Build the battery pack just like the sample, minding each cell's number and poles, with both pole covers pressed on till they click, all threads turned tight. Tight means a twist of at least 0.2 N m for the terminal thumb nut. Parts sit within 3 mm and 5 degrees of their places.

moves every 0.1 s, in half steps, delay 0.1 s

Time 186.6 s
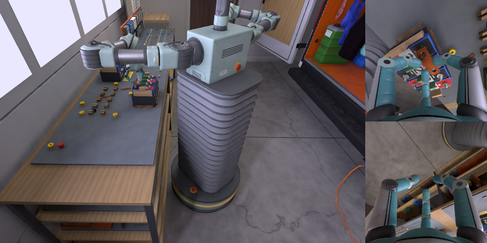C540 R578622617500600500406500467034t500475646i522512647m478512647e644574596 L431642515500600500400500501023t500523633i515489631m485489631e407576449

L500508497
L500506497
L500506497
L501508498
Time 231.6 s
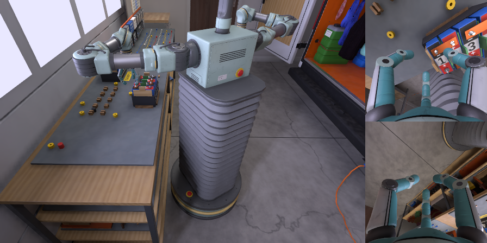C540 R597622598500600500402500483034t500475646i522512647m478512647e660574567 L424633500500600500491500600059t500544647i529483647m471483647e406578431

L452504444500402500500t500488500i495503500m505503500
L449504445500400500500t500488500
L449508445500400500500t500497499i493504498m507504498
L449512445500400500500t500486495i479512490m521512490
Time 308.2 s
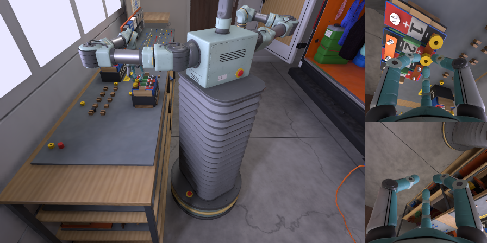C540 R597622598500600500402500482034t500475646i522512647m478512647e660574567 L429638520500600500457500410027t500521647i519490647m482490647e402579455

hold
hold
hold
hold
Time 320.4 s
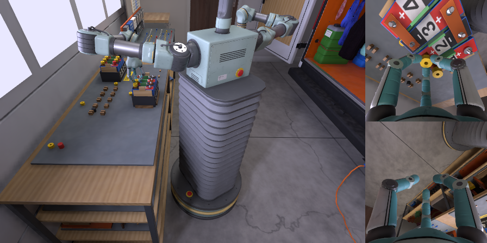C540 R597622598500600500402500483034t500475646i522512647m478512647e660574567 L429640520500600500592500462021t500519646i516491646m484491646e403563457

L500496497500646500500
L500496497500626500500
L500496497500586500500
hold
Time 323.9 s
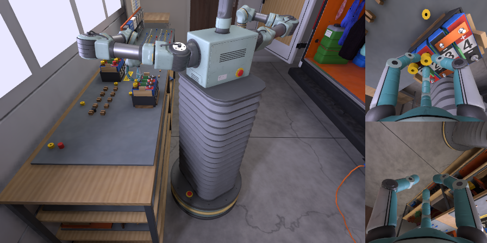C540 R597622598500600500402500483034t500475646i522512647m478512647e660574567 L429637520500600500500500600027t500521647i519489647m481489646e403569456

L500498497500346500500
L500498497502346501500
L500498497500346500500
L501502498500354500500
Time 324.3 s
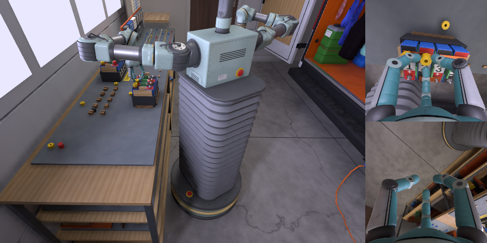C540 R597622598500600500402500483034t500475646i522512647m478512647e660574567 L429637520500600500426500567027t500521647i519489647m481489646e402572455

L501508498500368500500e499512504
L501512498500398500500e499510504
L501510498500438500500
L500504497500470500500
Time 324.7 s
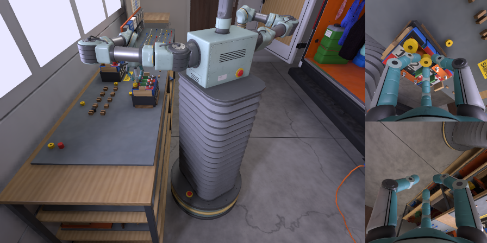C540 R597622598500600500402500482034t500475646i522512647m478512647e660574567 L429639520500600500401500512027t500521647i519489647m481489646e402574455

L500500497
hold
hold
Lt500496500i496502500m503502500
Lt500495500i495502500m504502500
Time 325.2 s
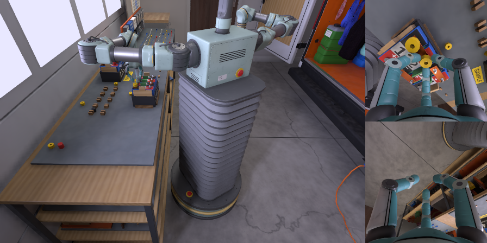C540 R597622598500600500402500483034t500475646i522512647m478512647e660574567 L429639520500600500400500507025t500520647i518490647m482490647e402574455

Lt500495500i495503500
Lt500497499i495503498m504502498
Lt500489495i486508492m514508493
Lt500485492i481511488m519511489
L501498498500504500500
L501498498500530500500
L501496498500560500500t500487493
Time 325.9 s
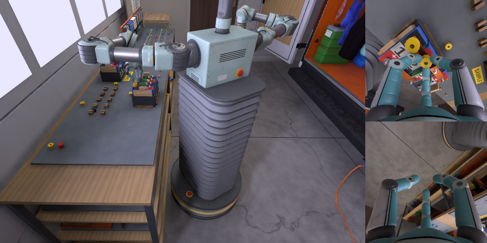C540 R597622598500600500402500482034t500475646i522512647m478512647e660574567 L429640520500600500400500509020t500517646i515491647m483491646e402574455

L501496498500594500500m518509490
L501496498500616500500i483511490
L501496498500630500500
L501496498500636500500
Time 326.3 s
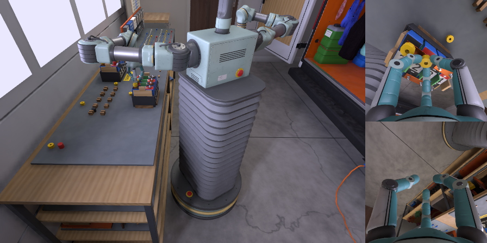C540 R597622598500600500402500482034t500475646i522512647m478512647e660574567 L429640520500600500416500554020t500518646i515491646m483491646e402572456

L500496497500638500500
L500498497500640500500e502480507
L500496497500640500500
L500496497500640500500
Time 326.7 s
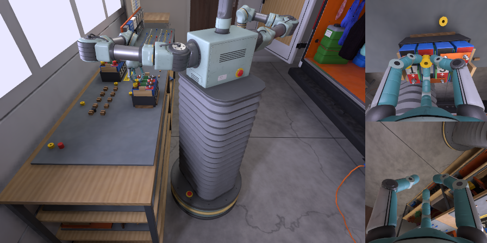C540 R597622598500600500402500483034t500475646i522512647m478512647e660574567 L429640520500600499475501597020t500518646i515491646m483491646e402570456

L500496497501640498500
L500498497501640498500
L500496497500638500500t500485493i482512489m520508489
L500496497500638500500t500486493i484511489m518507490e502480504
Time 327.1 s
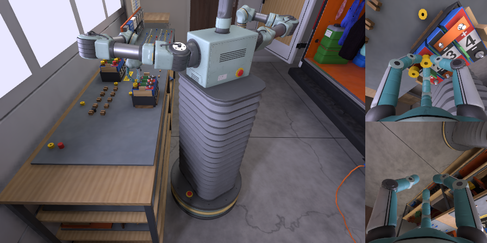C540 R597622598500600500402500483034t500475646i522512647m478512647e660574567 L429640520500600500549500587020t500518646i515491646m483492646e403568456

L500496497500638500500t500485493i482512489m520508489
L500496497500640500500t500483492i480513487m521510488
L500496497500640500500t500486494i483511490m518508491
L500498497500638500500t500484492i481512488m521507489
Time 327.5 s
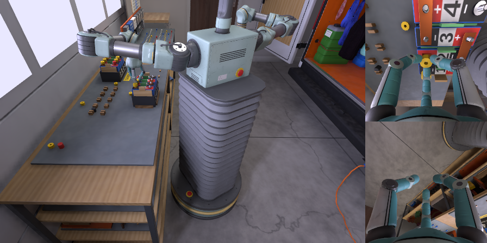C540 R597622598500600500402500483034t500475646i522512647m478512647e660574567 L429640520500600499595500531020t500518646i515491646m484492646e403565457

L500496497500626500500t500486493i484511490m518506491
L500496497500610500500t500485493i483513489m520507490e504482508
L500496497500576500500t500483491i481515487m523508487
Lt500481490i480517485m526509485
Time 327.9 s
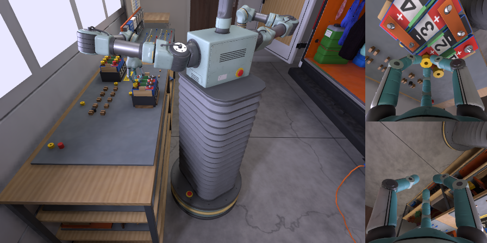C540 R597622598500600500402500483034t500475646i522512647m478512647e660574567 L429640520500600500592500461020t500518646i513489646m482493646e403563457

Li480519484m528508484
Li481520485
Li482520485m528507484
hold
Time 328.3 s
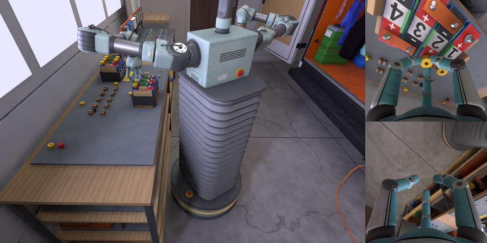C540 R597622598500600500402500483034t500475646i522512647m478512647e660574567 L429640520500600500589500454020t500518646i513489646m482493646e404562457

L501496496500510500500
L501496496500528500500i483521485m529507484
L501496496500548500500
L499496494500566500500
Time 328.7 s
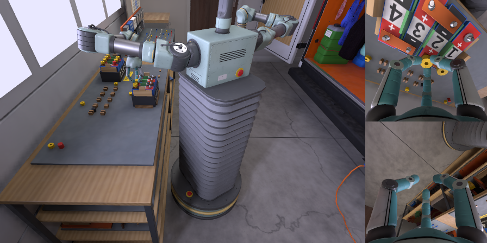C540 R597622598500600500402500482034t500475646i522512647m478512647e660574567 L429640520500600500583500445020t500518646i513489646m482493646e404562457

L498496496500572500500i483522485m529506484
L498496496500570500500
L498496496500556500500t499481490i484524485m530504484
Lt499481490i485526485m530503484
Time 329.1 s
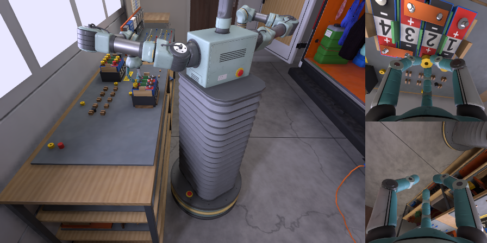C540 R597622598500600500402500483034t500475646i522512647m478512647e660574567 L429640520500600500562500421020t500518646i512488646m482495646e404561457

hold
L498496496500508500500t499481489i486528484m531501483
hold
Lt499480490i487529484m531500484
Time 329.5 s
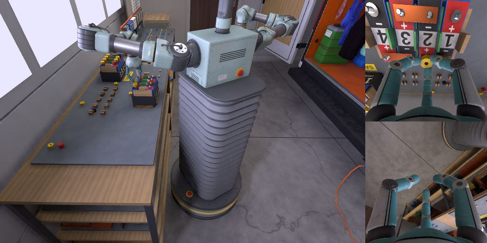C540 R597622598500600500402500483034t500475646i522512647m478512647e660574567 L429640520500600500553500415020t500518646i512487646m482495646e404561457

Lt499485493i487522488m524504488
Lt500495498i495507497m508501497
Lt500501500i501500500m499500500
Lt500502500i502499500m498499500
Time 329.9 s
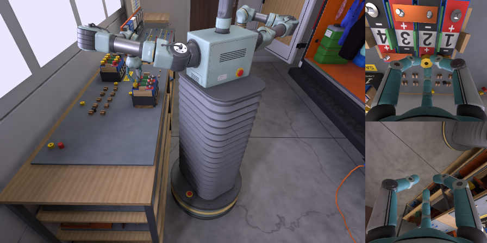C540 R597622598500600500402500483034t500475646i522512647m478512647e660574567 L429640520500600500553500415021t500519646i512487646m481495646e404561457

Lt500503500i503499500m498498500
Lt500504500i504499500m497497500
Lt500506500i508500500m497495501
Lt500504500i508501500m498495500
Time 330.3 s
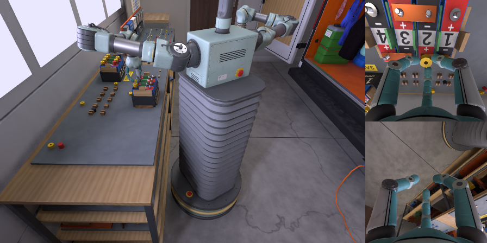C540 R597622598500600500402500482034t500475646i522512647m478512647e660574567 L429640520500600500552500415029t500523647i515485646m479493646e404561457

Lm499496500
Li503501500m500497500
Li501501500
L501496498
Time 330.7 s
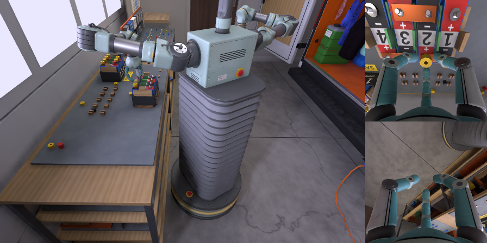C540 R597622598500600500402500483034t500475646i522512647m478512647e660574567 L429639520500600500552500415036t500526647i523486646m478487646e404561457

L501494498
L501488498
L500484497
L500476497
L500472497
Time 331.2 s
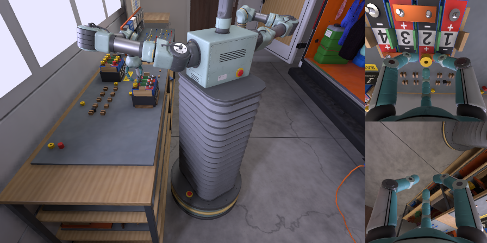C540 R597622598500600500402500483034t500475646i522512647m478512647e660574567 L429638520500600500552500415036t500526647i523487646m478487646e404560457

L501468498
L501466498
L501464498
L500464497
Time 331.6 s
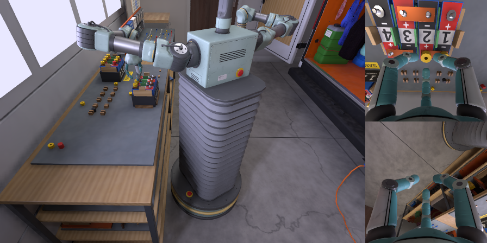C540 R597622598500600500402500482034t500475646i522512647m478512647e660574567 L429633520500600500552500415036t500526647i523487646m478487646e404558456

L500474497
L500484497
hold
hold
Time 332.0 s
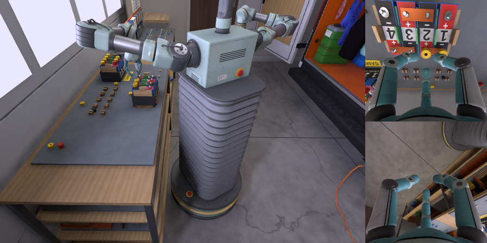C540 R597622598500600500402500483034t500475646i522512647m478512647e660574567 L429630520500600500552500415036t500526647i523487646m478487646e405557455

hold
B500500496
B500500484
B500500466
B500500449
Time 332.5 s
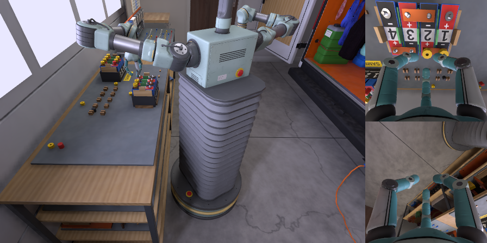C540 R601622596500600500401500485034t500475646i522512647m478512647e664574562 L430630523500600500550500413036t500526647i523487646m478487646e404557462

B500500438
B501500432
B501500430
B500501434
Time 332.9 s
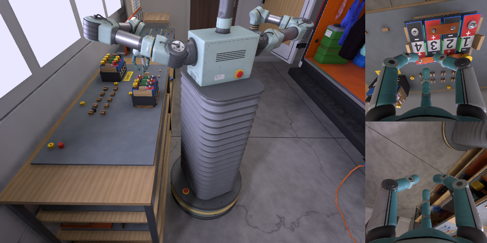C540 R624622583500600500400500506034t500475646i522512647m478512647e678574538 L443630546500600500531500405036t500526647i523487646m478487646e404557489

L500498497 B500501444
B500500459
B500500477
hold
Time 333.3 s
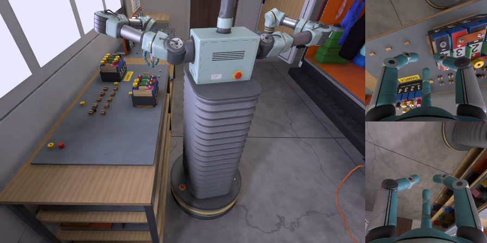C540 R637622572500600500402500518034t500475646i522512647m478512647e684574521 L452630558500600500519500402036t500526647i523487646m478487646e407557506

hold
hold
L483496489500480500500 B500500499
L468494482500456500500
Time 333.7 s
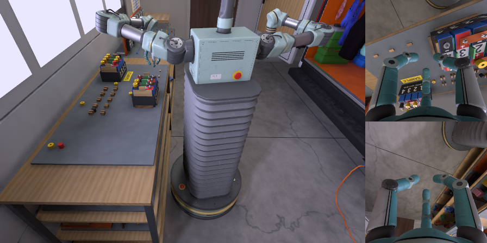C540 R637622572500600500402500518034t500475646i522512647m478512647e684574521 L452630558500600500519500402036t500526647i523487646m478487646e407557506

L448498472500430500500
L435502466502412501500e473544438
L426508462500402500500
L421512461500396500500
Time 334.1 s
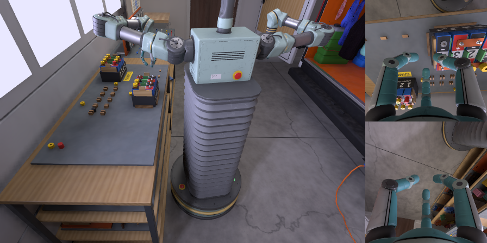C540 R637622572500600500402500518034t500475646i522512647m478512647e684574521 L444630554500600500553500415036t500526647i523487646m478487646e403562497

L420514460500394500500
L421516461500394500500
L423516459499396502500
L421516461500396503500
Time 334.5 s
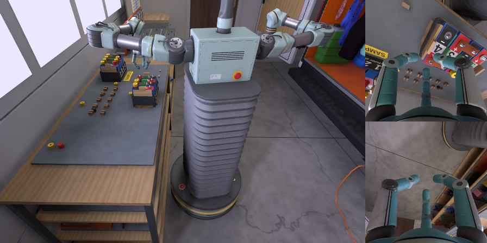C540 R637622572500600500402500518034t500475646i522512647m478512647e684574521 L432632549501600500591499458036t500526647i523487646m478487646e400570485

L421514461500396503500
L421514461502396501500
L424514460500396500500
L424516460500396500500
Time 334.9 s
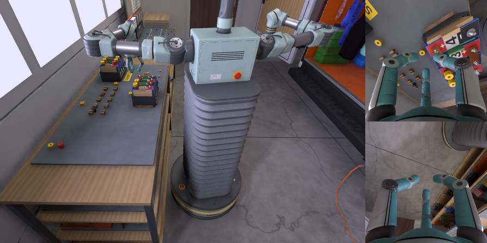C540 R637622572500600500402500518034t500475646i522512647m478512647e684574521 L419635543500600500599500513036t500526647i523487646m478487646e399577474

L424516460499396502500
L424516460499396502500
L423516459499396502500
L421514461502394501500e508528461
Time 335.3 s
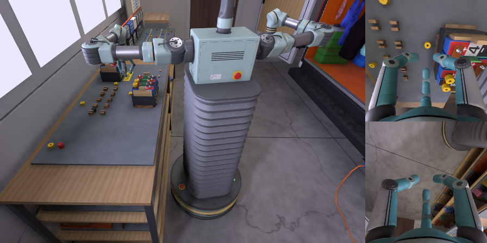C540 R637622572500600500402500518034t500475646i522512647m478512647e684574521 L407638537500600499576500565036t500526647i523487646m478487646e399581466

L421516461502394501500e507528462
L423516462502396501500e506528469
L424516460500396500500e506524477
L424516460499396502500e506520477
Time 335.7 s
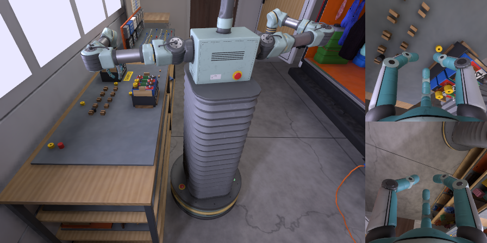C540 R637622572500600500402500518034t500475646i522512647m478512647e684574521 L395641531500600500529500596036t500526647i523487646m478487646e400586460

L424514460499396502500e506520479
L424514460499396502500e504512485
L423514462500396500500e504506485
L423514462502396501500
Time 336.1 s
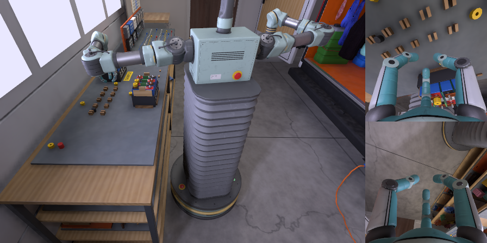C540 R637622572500600500402500518034t500475646i522512647m478512647e684574521 L383643525500600499472501596036t500526647i523487646m478487646e401588457

L423516459500396503500
L424514460499396502500
L424514460499396502500
L424514460500394500500
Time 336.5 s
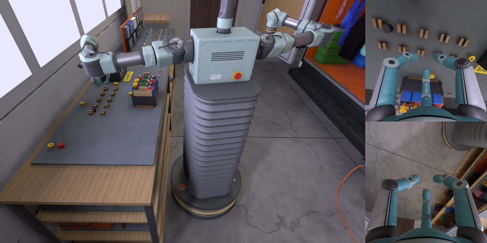C540 R637622572500600500402500518034t500475646i522512647m478512647e684574521 L370646519500600500425500566036t500526647i523487646m478487646e401589456

L423516462502394501500
L423518462500394503500
L424520460499396502500
L424524460499396502500e491474531
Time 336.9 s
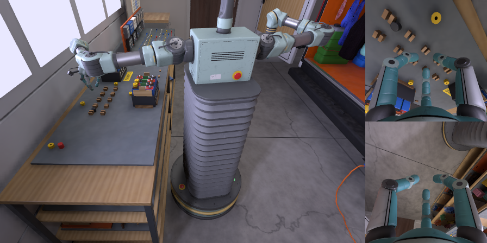C540 R637622572500600500402500518034t500475646i522512647m478512647e684574521 L358649513500600500401500514036t500526647i523487646m478487646e401588458

L424532460500396500500e491468541
L426542462500400503500e489468553
L440550470500416503500
L455554477500438503500
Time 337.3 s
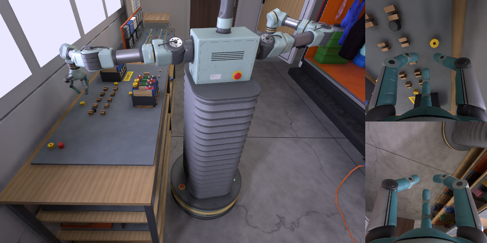C540 R637622572500600500402500518034t500475646i522512647m478512647e684573521 L346655507501600500409501459036t500526647i523487646m478487646e399583466

L476544486500464503500
L488528493502482501500
L497514498
hold
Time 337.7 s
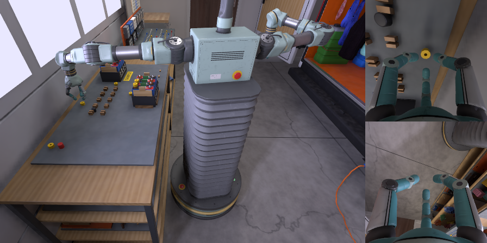C540 R637622572500600500402500518034t500475646i522512647m478512647e684573521 L341662505500600500420500441036t500526647i523487646m478487646e399582471

L502502497
hold
hold
hold
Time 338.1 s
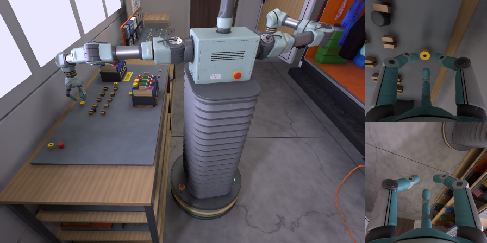C540 R637622572500600500402500518034t500475646i522512647m478512647e684573521 L341663505500600500420500440036t500526647i523487646m478487646e399582471

hold
hold
L503494500
L504494498
L506494499
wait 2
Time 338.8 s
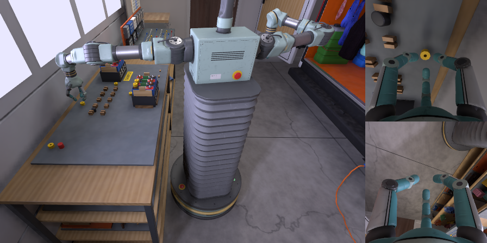C540 R637622572500600500402500518034t500475646i522512647m478512647e684573521 L342663505500600500420500440036t500526647i523487646m478487646e399582471

L502496497
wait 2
L502506497
L504518498
L504530498499500502500
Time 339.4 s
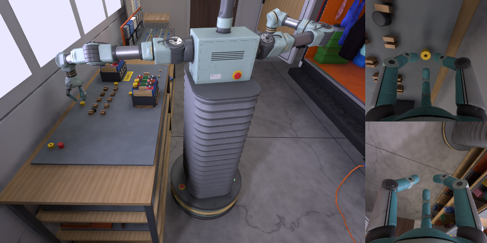C540 R637622572500600500402500518034t500475646i522512647m478512647e684573521 L342664505500600500420500440036t500526647i523487646m478487646e399582471

L503536500
L501536498
L501532498
L501522498
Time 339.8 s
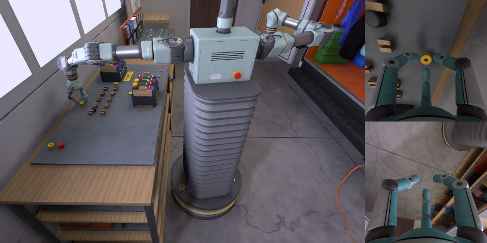C540 R637622572500600500402500518034t500475646i522512647m478512647e684573521 L342670505500600500420499440036t500526647i523487646m478487646e399583475

hold
hold
hold
hold
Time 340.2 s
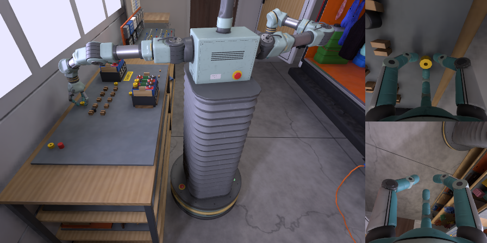C540 R637622572500600500402500518034t500475646i522512647m478512647e684573521 L342672505499600500420499440036t500526647i523487646m478487646e399583476

Lt500496500i497502500m503502500
Lt500495500i496503500m504502500
Lt500495500m504502500
Lt500495500i496502500m504502500
Lt500495500i496502500m504503500
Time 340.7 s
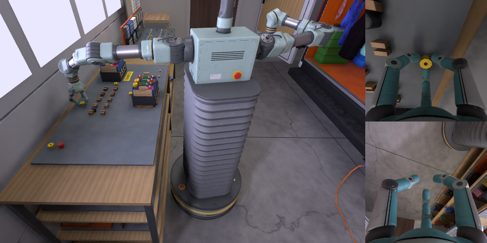C540 R637622572500600500402500518034t500475646i522512647m478512647e684573521 L342672505499600500420499440026t500520647i519489647m482489647e399583476

Lt500495500i496502500m504503500
Lt500499500i499501500m501501500
Lt500496498i495503497m505503497
Lt500493496i491506495m509505495
Lt500491496i489507494m512507494
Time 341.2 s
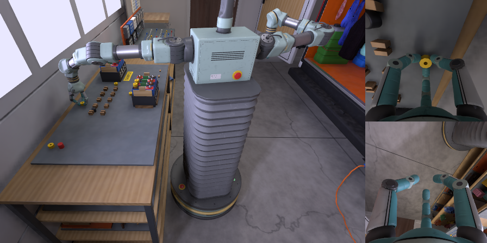C540 R637622572500600500402500518034t500475646i522512647m478512647e684573521 L342672505499600500420499440022t500518647i517490647m483490647e399583476

Lm511506495
L503494500i489506495
L503490500t500492496m510506495
L503482500
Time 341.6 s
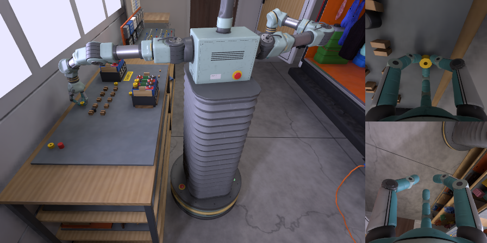C540 R637622572500600500402500518034t500475646i522512647m478512647e684573521 L342672505499600500420499440021t500518646i517491646m484491646e399583476

L504474498
L514462501
L529452505500498497500
L562440516500496497500e506506418
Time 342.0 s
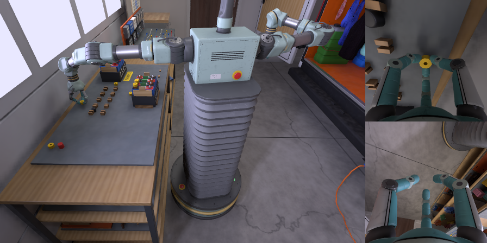C540 R637622572500600500402500518034t500475646i522512647m478512647e684573521 L343668506500600499420499440021t500517646i517490646m484491646e399583471

L593432525500492500500e512512405
L619426533500490503500e514514404
L633424539500488503500
L644426540500488503500
